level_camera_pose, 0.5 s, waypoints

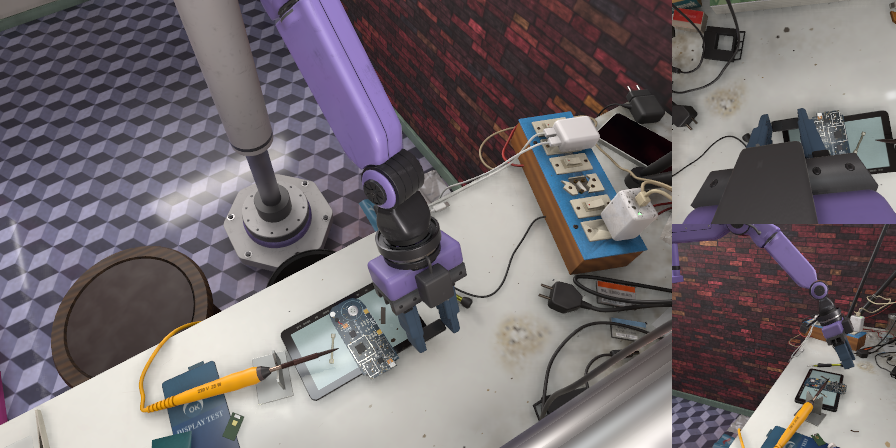R 87 555 171, 24 86 -44, -88 0 -48, 39. Camera 616, -5 86 51, 100 6 0
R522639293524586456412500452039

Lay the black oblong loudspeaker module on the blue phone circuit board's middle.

R501645296525587456413500451029
